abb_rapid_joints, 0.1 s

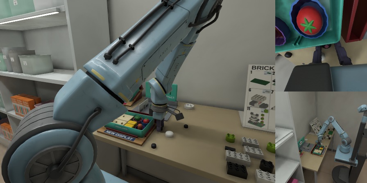R joints 34 48 41 121 -70 40 -49, 492 -24 15, 0 0 -100, 100 0 0, 32. Torso joints 523. Base. Camera -58 -221 367, 84 46 -30, 47 -88 -3
MoveAbsJ [33.9,48.1,41.0,120.9,-70.1,39.9,-49.2], vmax, fine, tool0;
g_MoveTo 31.8;
Set_torso [523.0];
Set_base [0.0,0.0,0.0];

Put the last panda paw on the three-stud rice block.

g_MoveTo 16.8;
